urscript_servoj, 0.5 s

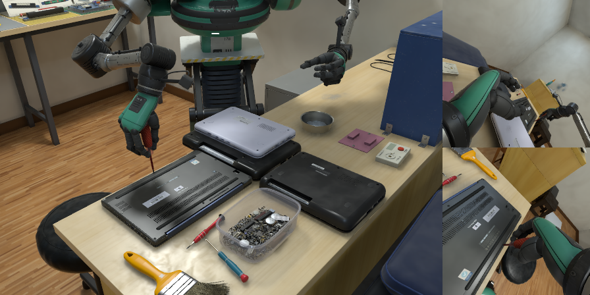R joints 49 39 -43 102 28 -105 80, 529 -236 88, -15 10 -98, 68 -71 -17, 9, tips 15 33 124, 23 58 125, 5 55 125, -10 43 56, -22 42 51. L joints -66 59 31 137 41 22 95, 363 211 207, 37 -93 -2, -93 -36 -3, 42, tips 15 -18 124, 23 -75 126, 6 -75 125, -10 -40 66, -21 -39 60. Torso joints 228. Base. Camera 1373 -137 584, -85 8 -51, 11 99 -2
servoj([0.8547, 0.6880, -0.7574, 1.7811, 0.4854, -1.8260, 1.4009]) # right
rq_move(230) # right
set_thumb([0.015, 0.033, 0.124]) # right
set_index([0.023, 0.058, 0.125]) # right
set_middle([0.005, 0.055, 0.125]) # right
set_ring([-0.010, 0.043, 0.056]) # right
set_little([-0.022, 0.042, 0.051]) # right
servoj([-1.1539, 1.0226, 0.5443, 2.3996, 0.7172, 0.3872, 1.6534]) # left
rq_move(144) # left
set_thumb([0.015, -0.018, 0.124]) # left
set_index([0.023, -0.075, 0.126]) # left
set_middle([0.006, -0.075, 0.125]) # left
set_ring([-0.010, -0.040, 0.066]) # left
set_little([-0.021, -0.039, 0.060]) # left
set_torso([0.228])
set_base([0.000, 0.000, 0.0000])

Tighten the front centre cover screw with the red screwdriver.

servoj([0.8568, 0.7176, -0.7565, 1.8143, 0.5112, -1.7897, 1.3138]) # right
rq_move(253) # right
set_thumb([0.018, 0.049, 0.118]) # right
set_index([0.022, 0.049, 0.122]) # right
set_middle([0.006, 0.053, 0.124]) # right
set_ring([-0.010, 0.044, 0.056]) # right
set_little([-0.021, 0.042, 0.050]) # right
servoj([-1.1566, 1.0216, 0.5463, 2.4010, 0.7161, 0.3879, 1.6538]) # left
rq_move(143) # left
set_thumb([0.015, -0.018, 0.125]) # left
set_ring([-0.010, -0.041, 0.066]) # left
set_base([0.000, 0.000, -0.0001])
